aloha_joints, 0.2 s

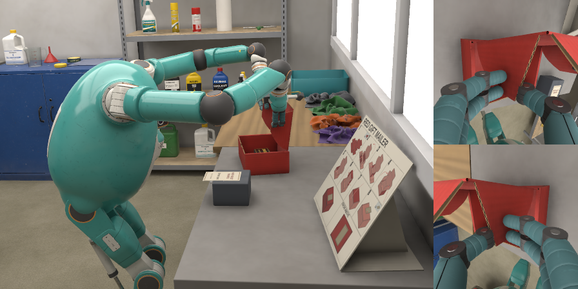R joints 97 65 -57 93 -68 71 -40, 551 -99 993, 6 56 -82, 0 -82 -57, 1, tips 0 -12 147, 12 5 144, -12 7 146. L joints 96 68 -58 93 -65 71 -43, 551 120 992, 5 -58 -82, 2 -82 58, 3, tips 0 11 146, 12 -7 144, -12 -10 146. Torso joints 416. Base. Camera 240 -1799 1463, 6 95 -30, 100 -7 -4
[1.680, 1.192, -1.007, 1.623, -1.141, 1.246, -0.749, 0.02, 0.000, 0.011, 0.146, 0.012, -0.007, 0.144, -0.012, -0.010, 0.146, 1.698, 1.143, -1.002, 1.630, -1.192, 1.248, -0.696, 0.01, 0.000, -0.012, 0.147, 0.012, 0.005, 0.144, -0.012, 0.007, 0.146, 0.416, 0.000, 0.000, 0.000]

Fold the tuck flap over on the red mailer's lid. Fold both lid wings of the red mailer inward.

[1.573, 1.259, -0.986, 1.765, -1.190, 1.042, -0.693, 0.00, 0.000, -0.023, 0.125, 0.012, 0.012, 0.136, -0.012, 0.015, 0.133, 1.599, 1.208, -0.985, 1.773, -1.254, 1.048, -0.602, 0.00, 0.000, 0.022, 0.125, 0.012, -0.013, 0.136, -0.012, -0.018, 0.133, 0.415, 0.000, 0.000, 0.000]
